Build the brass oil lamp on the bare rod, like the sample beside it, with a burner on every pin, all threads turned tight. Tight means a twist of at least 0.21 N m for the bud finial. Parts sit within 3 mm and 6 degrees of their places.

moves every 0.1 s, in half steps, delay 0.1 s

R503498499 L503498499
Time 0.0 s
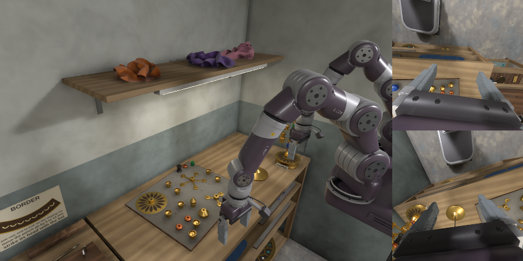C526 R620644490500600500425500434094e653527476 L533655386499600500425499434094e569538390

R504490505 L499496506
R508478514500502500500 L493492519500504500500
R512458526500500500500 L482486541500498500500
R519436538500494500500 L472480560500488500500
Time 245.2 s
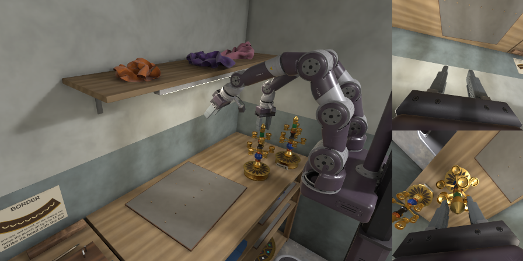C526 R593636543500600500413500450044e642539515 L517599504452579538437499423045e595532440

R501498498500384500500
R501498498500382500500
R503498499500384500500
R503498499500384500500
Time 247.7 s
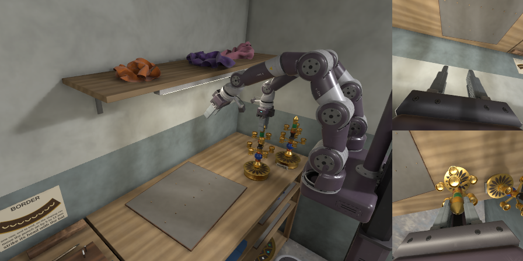C526 R593636543500600500568500573031e642539515 L517599504452579538437499423045e595532440

R503500499500546500500
R503500499500590500500
R503500499500612500500
R503500499500616500500
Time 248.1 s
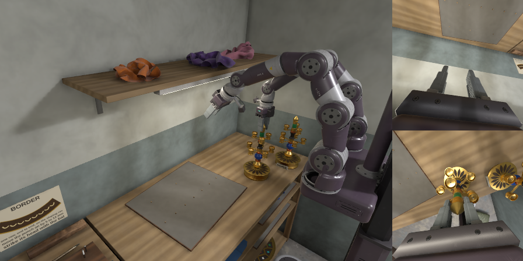C526 R593636543500600500592500539031e642539515 L517599504452579538437499423045e595532440

R503500499500616500500
R503500499500616500500
R503500499501616498500
R503500499501614498500
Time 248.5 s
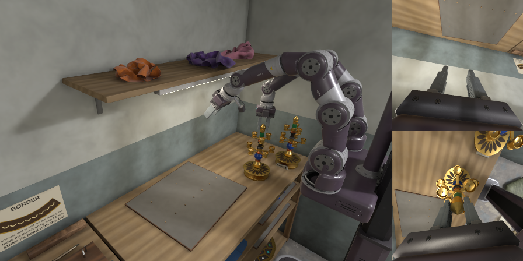C526 R593636543500600500591500458031e642539515 L517599504452579538437499423045e595532440

R503500499501616498500
R503500499501616498500
R503500499500616500500
R503500499500618500500
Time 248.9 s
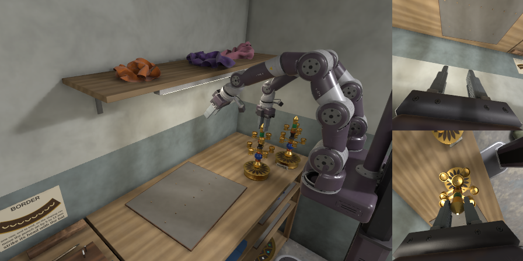C526 R593636543500600500531500405031e642539515 L517599504452579538437499423045e595532440

R503500499500618500500
R503500499500616500500
R503500499500616500500
R503500499500616500500
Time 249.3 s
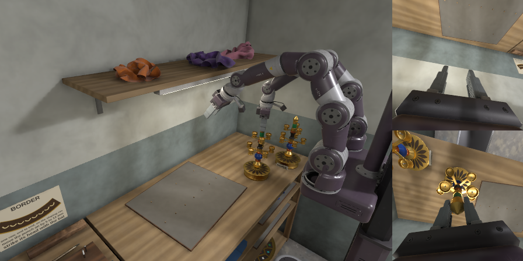C526 R593636543500600500450500413031e642539515 L517599504452579538437499423045e595532440

R503500499500618500500
R503500499499616497500
R503500499499616497500
R503500499501616498500
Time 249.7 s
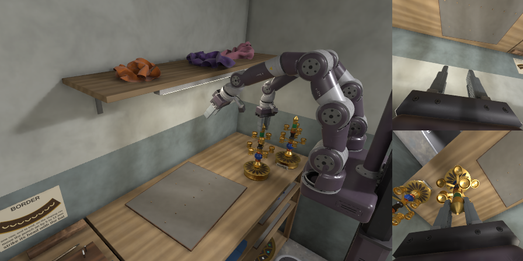C526 R593637543500600500402500479031e642540515 L517599504452579538437499423045e595532440

R503500499501616498500
R503500499501616498500
R503500499501616498500
R503500499501616498500
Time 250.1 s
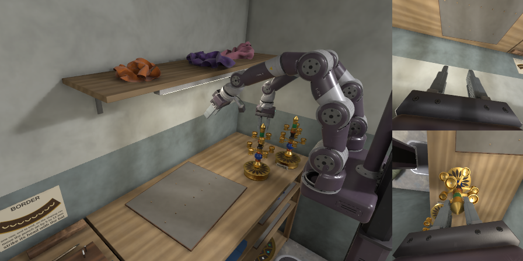C526 R593637543499600500419500558031e642540515 L517599504452579538437499423045e595532440

R503500499499618497500
R503500499498618499500
R503500499498616499500
R503500499498608499500
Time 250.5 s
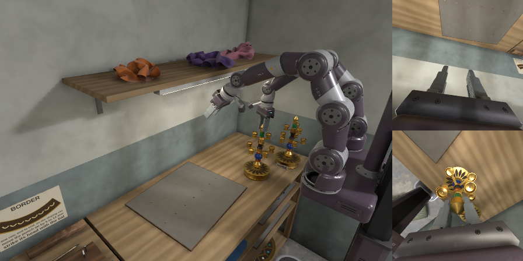C526 R593637543500600500489500599031e642540515 L517599504452579538437499423045e595532440

R503500499500570500500
R503500499500528500500
hold
hold
